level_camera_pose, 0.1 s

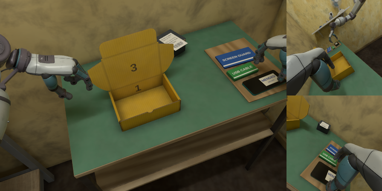R 413 612 603, -1 100 -1, -40 0 92, 89, tips 21 3 153, 30 112 155, 6 112 155. L -262 506 459, 17 98 6, -93 18 -32, 30, tips 21 -23 153, 22 -93 155, 9 -54 93. Base. Camera 710, -8 77 64, 99 10 0
R603653401499600499460500592089t500500500i500500500m500500500 L435627365517598506407518468030t500500500i500500500m500500500 B500500500

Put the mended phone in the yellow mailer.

R605660401499600499462501592089t500499500 L434627365517598506407518468030
